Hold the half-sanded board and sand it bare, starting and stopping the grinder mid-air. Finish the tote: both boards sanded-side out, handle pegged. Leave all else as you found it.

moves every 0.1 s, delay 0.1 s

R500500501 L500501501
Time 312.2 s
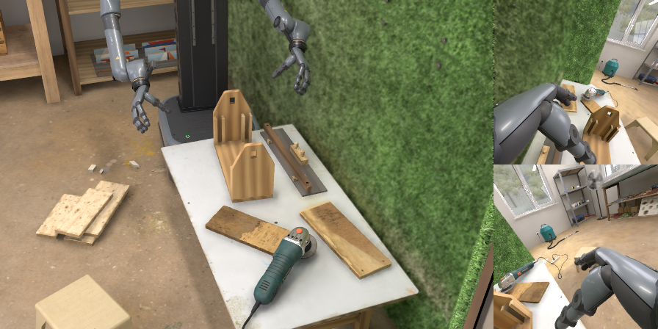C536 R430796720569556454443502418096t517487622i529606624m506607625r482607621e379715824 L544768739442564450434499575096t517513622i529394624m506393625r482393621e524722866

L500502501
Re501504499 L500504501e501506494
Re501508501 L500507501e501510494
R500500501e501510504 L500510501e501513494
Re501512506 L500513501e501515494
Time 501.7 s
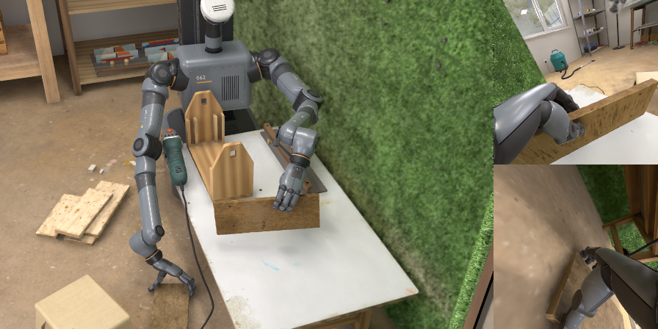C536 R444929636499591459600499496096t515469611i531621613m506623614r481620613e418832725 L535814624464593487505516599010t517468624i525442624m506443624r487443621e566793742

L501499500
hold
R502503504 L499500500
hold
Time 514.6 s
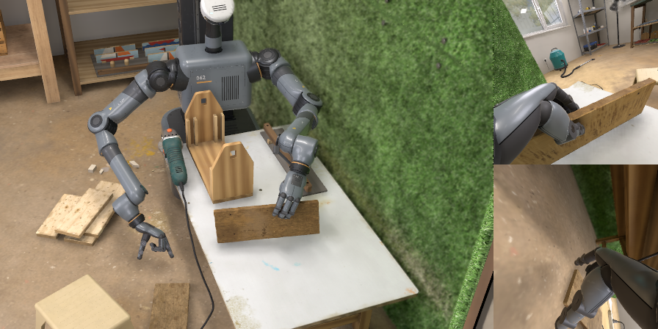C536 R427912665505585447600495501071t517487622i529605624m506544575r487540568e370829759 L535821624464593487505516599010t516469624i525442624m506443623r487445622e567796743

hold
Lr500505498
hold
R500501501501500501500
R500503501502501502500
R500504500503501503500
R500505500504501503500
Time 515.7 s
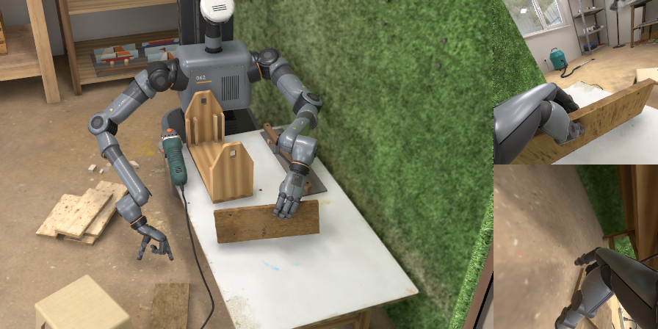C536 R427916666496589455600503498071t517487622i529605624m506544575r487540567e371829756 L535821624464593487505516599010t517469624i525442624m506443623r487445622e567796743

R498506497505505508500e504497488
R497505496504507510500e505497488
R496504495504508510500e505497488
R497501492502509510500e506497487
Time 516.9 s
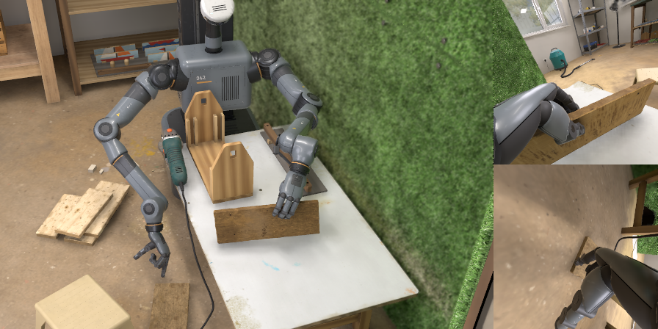C536 R423913653445575463582539457071t517487622i529605624m506544575r487540567e380824738 L535821624464593487505516599010t517469624i525442624m506443623r487445621e567796743

R514477479479507500500e507490486
R518475481478505497500e507489486
R522474483477502494500e507488486 Lt504464484m500512494r500506498
R523475486478499492500e507488487
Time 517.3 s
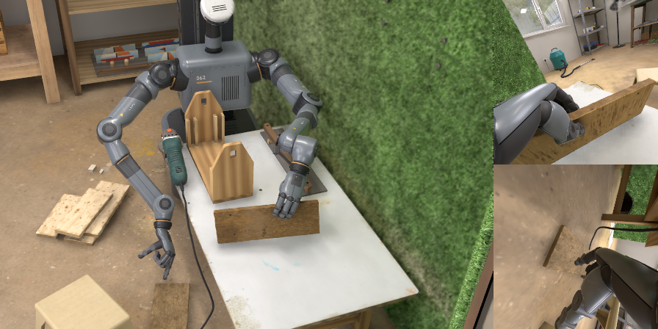C536 R429903643440562449576524439071t517487622i529605624m506544575r487540567e383819732 L535821624464593487505516599010t517469624i525442624m506443623r487445621e567796743

R520477490479496490500e504486489
R513481495482493490500e501484491
R507486500485490490500e498483493
R504490503488488489500e497482494
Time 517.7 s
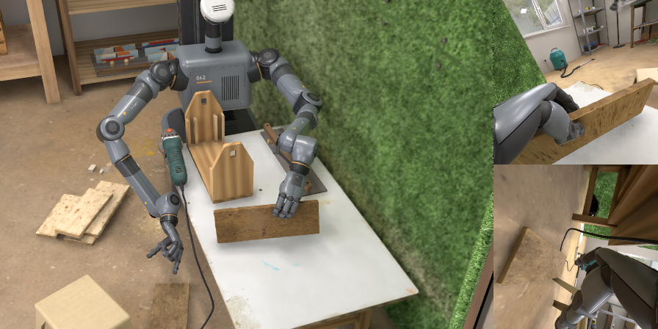C536 R438894638450551430580495440071t517487622i529605624m506544575r487540567e385813727 L535821624464593487505516599010t517469624i525442624m506443623r487445622e567796743

R504492506491485490500e497480494
R503493509494482492500e497477494
R499495511498481495500e497476495
R494499513502481498500e496476497
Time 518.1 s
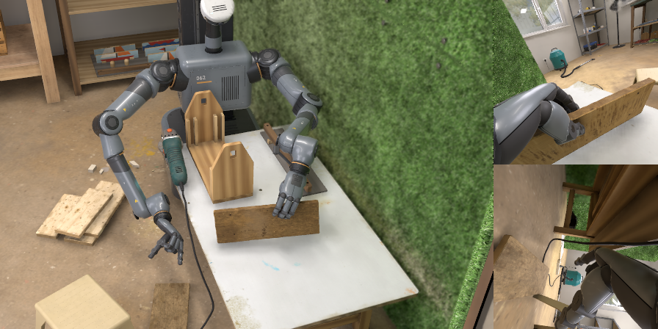C536 R440890640474545415588475460071t517487622i529605624m506544575r487540567e384805724 L535821624464593487505516599010t517469624i525442624m506443623r487445622e567796743

R488502515505483500500e495477498
R483505516507485501500e496480498
R479506516508487502500e497480499
R476507515509489503500e498480500
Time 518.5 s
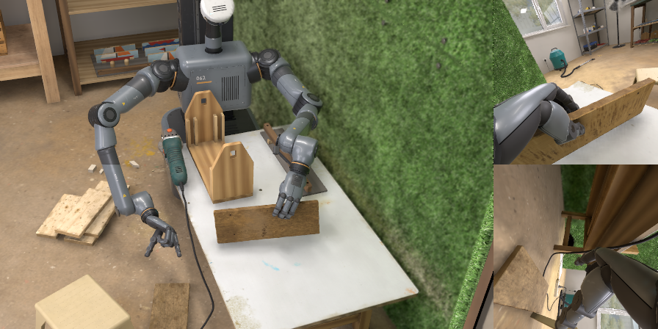C536 R436891647497550413595476483071t517487622i529605624m506544575r487540567e382795723 L535822624464593487505515599010t517469624i525442624m506443623r487445622e567797743

R474507515509491504500
R473507514509493504500
R473506512509495504500
R475505511508496504500
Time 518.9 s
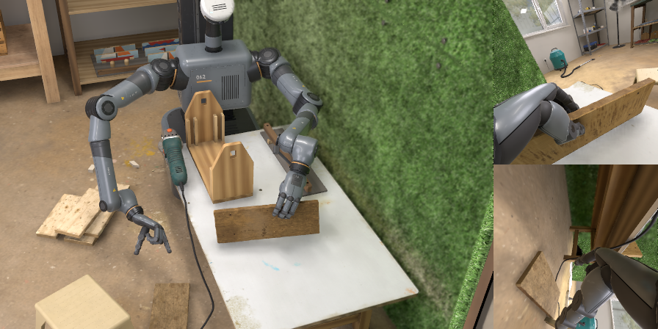C536 R426894653506560421598482494071t517487622i529605624m506544575r487540567e381788724 L535821624464593487505516599010t517469624i525442624m506443623r487445622e567796743

R478503509506497504500
R482502508505498503500
R485502506505499503500
R489501504504499502500
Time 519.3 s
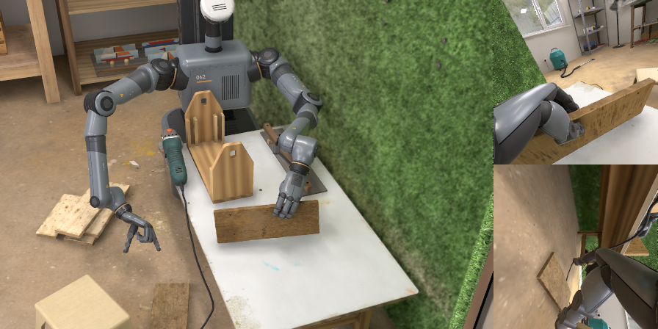C536 R416896658506568427599488497071t517487622i529605624m506544575r487540567e380784724 L535821624464593487505516599010t517469624i525442624m506443623r487445622e566796743

R494500502
R498500501 Lr500507497
hold
hold
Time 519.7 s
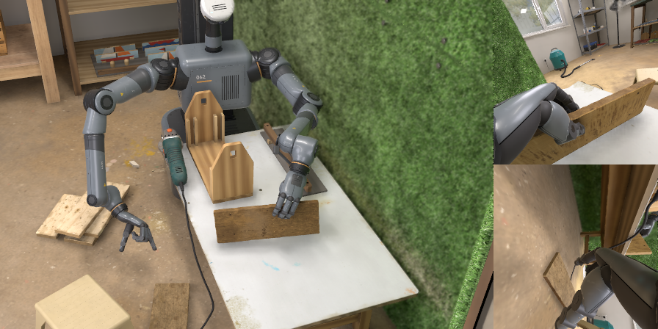C536 R413897659506571430599490498071t517487622i529605624m506544575r487540567e380783724 L535821624464593487505516599010t517469624i525442624m506443623r487445622e567796743

R500499500
hold
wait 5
R516511497t500507502i500498501e501513499 L500501500e501500500
R531522493t500514502i499493502e504527497 L500504500e500504501
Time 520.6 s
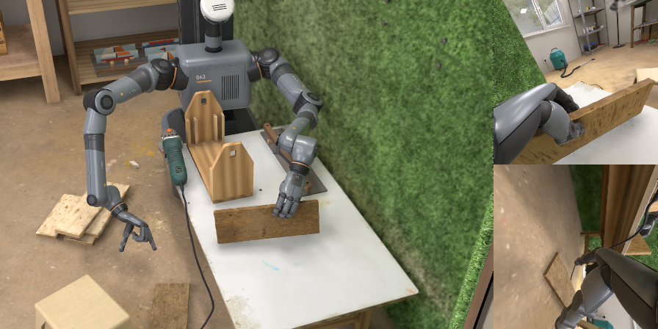C536 R413897659505571430599490497071t517487622i529605624m506544575r487540567e380783724 L535821624464593487505516599010t517469624i525442624m506443623r487445621e567796743

R538528492t500510501i499489501e510531494 L500506500
R537526492t500506500i499488500 L500505501
R538526492t500504500i499490500 L500504501
R538526492t500505500i500496500 L500505500
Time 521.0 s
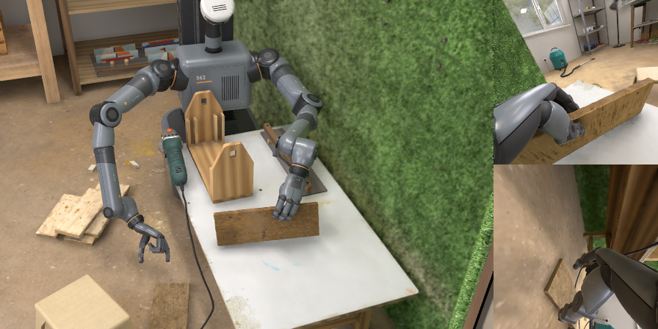C536 R429909655506571430599490498053t517499623i528592625m506544575r487540567e384795722 L535824624464593487505516599010t517469624i525442624m506443623r487445621e567797743

R536526493i500497500 L500505500
R532526494500500501500t500510500i499492500m500500498r500500498 L500504500
R520519496t500503500i500498500m500500499r500501500 L500502500
R509512498t500499500i500501500r500500501
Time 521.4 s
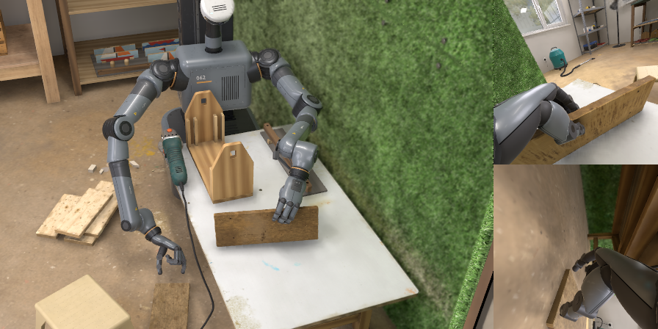C536 R444920653505571430600490498042t517507624i527586625m506544574r487540566e395807718 L535827624464592487505516599010t517469624i525442624m506443623r487445622e566799743

R502511500m500500501r500500501
R501510500
R500506500i500501500
hold
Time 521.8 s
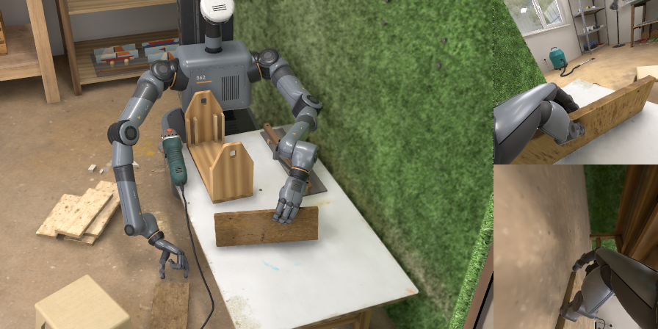C536 R445925652505571430600491498046t517504624i527588625m506544575r487540567e399813719 L535827624464592487505516599010t517469624i525442624m506443623r487445622e566799743

hold
hold
R500502496
R501505492499501500500
R501506490 Li499518492m500511495
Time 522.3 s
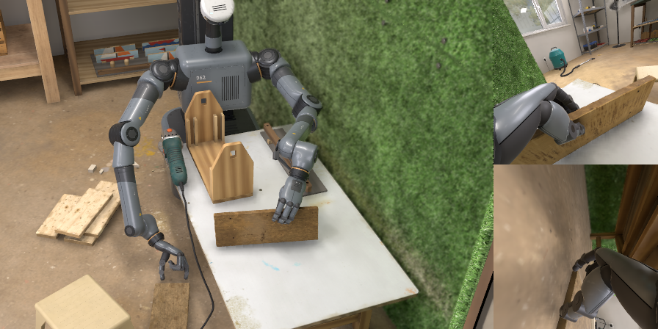C536 R445925651505571430600491497046t517504624i527589625m506544575r487540567e400814719 L535827624464592487505516599010t517469624i525442624m506443623r487445622e566799743

R501505490500501501500
R500503492500501501500
R501502494
R500502495
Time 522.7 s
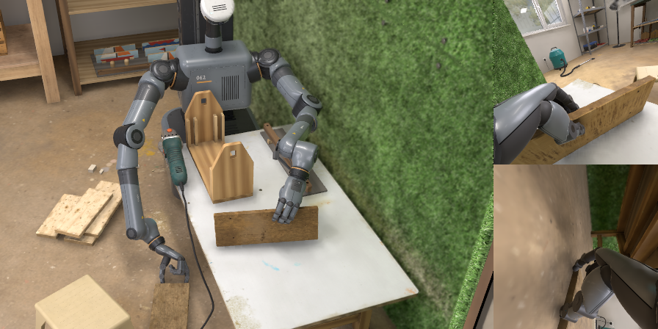C536 R445927648504571429600491496047t517503623i527589625m506544575r487540567e403816718 L535827624464592487505516599010t517469624i525442624m506443624r487445622e566799743

R499502494
hold
hold
Rt500502501
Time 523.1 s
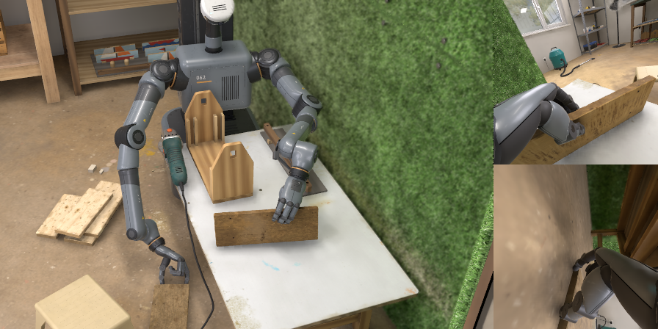C536 R445927646503571429600491496048t517502623i527589625m506544575r487540567e405817718 L535827624464592487505516599010t517469624i525442624m506443624r487445622e566799743

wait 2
R500501498497499504500t500501500i500499500
R500499498495499507500t501506500i500494500m500500499r500500499
R500498498495499509500t500511500i499488500m500500497r500500497
R500498498494499510500t500515500i499484500
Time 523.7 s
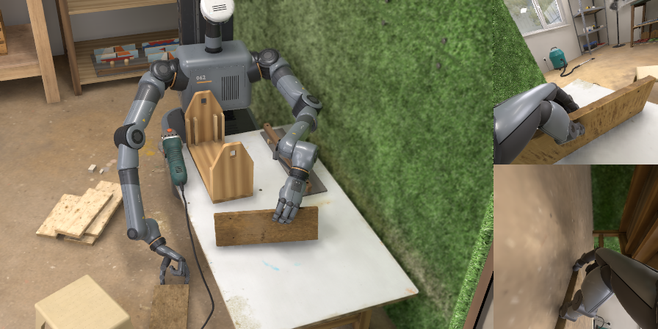C536 R446926646501568427600496497046t518504624i527589625m506544575r487540567e404816718 L535827624464592487505516599010t517469624i525442624m506443624r487445622e566799743

R499498498494499510500t498497499i500502500m500500501r500500501
R500497499494499510500t498491499i501509500
R500496499495499510500t498488499i501514499
R501497499495499509500t500495500i501510499
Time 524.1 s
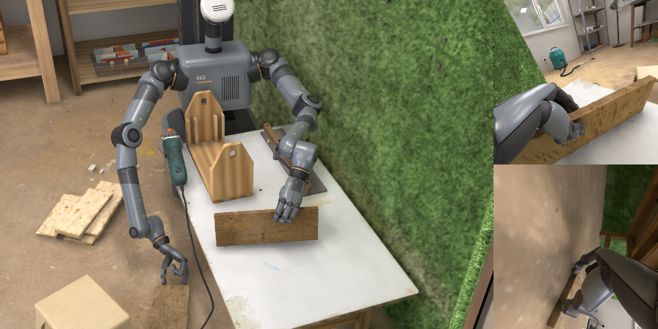C536 R445925645493561421600509498040t517508624i527583625m506544574r487540566e401816719 L535827624464592487505516599010t517469624i525442624m506443624r487445622e566799743

R501497499494499508500i501508499
R500497499494500508500t500501500
R500498499497500505500t500501500
R501499499499500502500i500501500
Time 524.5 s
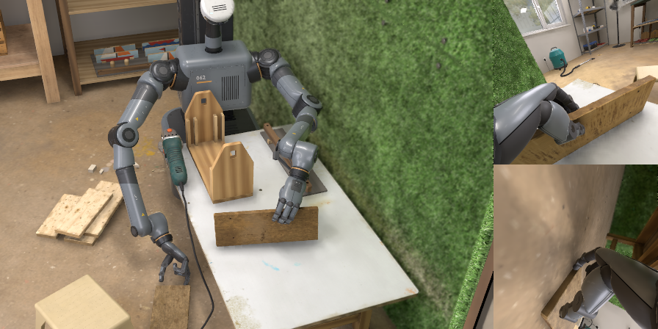C536 R445924645486554417598522498049t517503624i528592624m506544575r487540567e397818722 L535827624464592487505516599010t517469624i525442624m506443624r487445622e566799743

hold
Ri500499501
R500500500i500498501 Lr500508496
R500500502500500499500
